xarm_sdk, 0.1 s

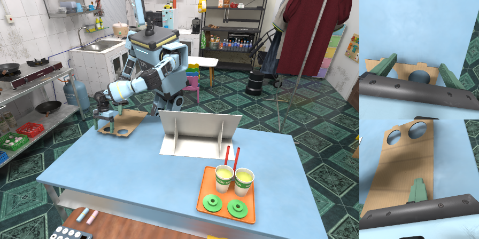R 408 97 858, 42 65 -63, 76 -63 -15, 0. L 592 277 898, 21 14 -97, 52 -85 -1, 105. Base. Camera 864 1356 1627, -53 -65 -54, -78 63 0
right.set_servo_cartesian([407.9, 96.8, 857.9, -166.6, -49.4, 39.9])
right.set_gripper_position(0)
left.set_servo_cartesian([591.9, 277.2, 898.3, -179.3, -14.7, 31.4])
left.set_gripper_position(810)
base.move(0.0, 0.0, 0.0)

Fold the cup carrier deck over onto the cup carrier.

right.set_servo_cartesian([407.9, 95.9, 848.1, -166.9, -48.0, 40.1])
right.set_gripper_position(2)
left.set_servo_cartesian([595.3, 281.3, 874.7, -179.3, -14.7, 31.4])
